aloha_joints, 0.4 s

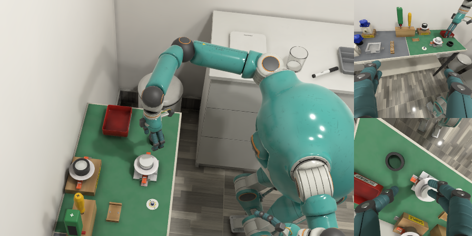R joints 113 50 -65 92 93 -99 -44, 537 -85 899, 0 0 -100, -36 93 0, 60, tips 0 -39 146, 12 38 147, -12 38 147. L joints 12 56 88 139 -66 103 -82, 296 384 1033, 71 -40 -58, -46 -89 5, 126, tips 0 75 145, 12 -74 147, -12 -74 147. Torso joints 364. Base. Camera 673 905 2305, -14 -60 -79, -99 14 6
[0.207, 0.969, 1.528, 2.430, -1.151, 1.798, -1.434, 1.00, 0.000, 0.075, 0.145, 0.012, -0.074, 0.147, -0.012, -0.074, 0.147, 1.970, 0.877, -1.129, 1.601, 1.629, -1.727, -0.768, 0.48, 0.000, -0.039, 0.146, 0.012, 0.038, 0.147, -0.012, 0.038, 0.147, 0.364, 0.000, 0.000, 0.000]

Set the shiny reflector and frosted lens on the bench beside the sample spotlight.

[0.207, 0.967, 1.526, 2.432, -1.152, 1.798, -1.434, 1.00, 0.000, 0.075, 0.145, 0.012, -0.074, 0.147, -0.012, -0.074, 0.147, 2.018, 0.688, -1.185, 1.381, 1.598, -1.687, -0.303, 0.49, 0.000, -0.041, 0.146, 0.012, 0.039, 0.147, -0.012, 0.039, 0.147, 0.365, 0.000, 0.000, 0.000]
